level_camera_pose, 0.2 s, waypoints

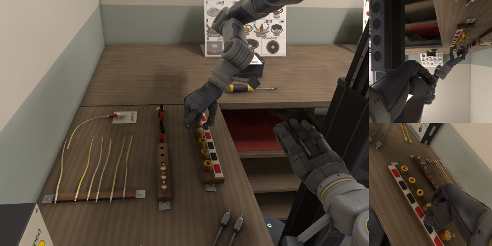R 55 458 646, -6 100 -4, -82 -8 -56, 12, tips 17 28 106, 17 66 108, 7 44 73, -10 41 63, -22 40 57. L 194 299 428, -46 -46 76, -39 -66 -64, 0, tips 15 -42 123, 21 -51 125, 4 -49 124, -12 -51 122, -27 -53 109. Base. Camera 493, 2 56 83, 100 -3 0
R514614412494600496418492444012t500500500i500500500m500500500r500500500l500500500 L548575357454454576461434436000t500500500i500500500m500500500r500500500l500500500 B500500500

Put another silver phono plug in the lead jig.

R514613411494600496418492444012t499500500r500500502l500500501 Lt501498500i500503499
